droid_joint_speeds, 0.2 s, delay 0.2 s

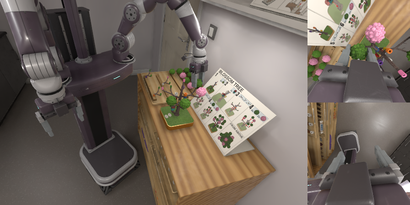R joints 15 -1 21 124 0 36 -15, 324 -257 267, 0 0 -100, 0 -100 0, 94. L joints 31 25 16 98 14 31 -48, 454 395 231, 22 -1 -98, -10 -99 -1, 49. Torso joints 770. Base. Camera 788 -317 701, -52 56 -65, 70 71 6

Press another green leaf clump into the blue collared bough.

[0.00, 0.00, 0.00, 0.00, 0.00, 0.00, 0.00, 0.00, 0.00, 0.00, 0.00, 0.01, 0.01, 0.00, 0.00, 0.32, 0.001, 0.000, 0.000, 0.00]
